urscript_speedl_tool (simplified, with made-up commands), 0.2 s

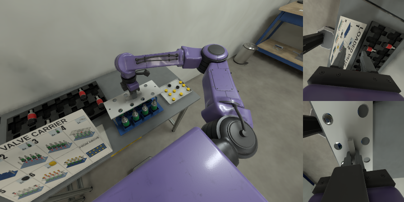R -101 482 364, 1 100 -2, -55 2 84, 13. L -575 336 45, 0 100 0, -70 0 72, 45. Base. Head -33 56. Camera 666, 0 83 56, 100 0 0

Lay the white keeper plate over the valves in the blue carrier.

right: speedl(in_tool([0.008, -0.047, 0.041, -0.05, 0.03, -0.01]), a=5)
right: rq_move(255)
left: speedl(in_tool([0.000, 0.000, 0.000, 0.00, 0.00, 0.00]), a=5)
left: rq_move(132)
set_base([0.000, 0.000, 0.00])
set_head([0.00, 0.00])
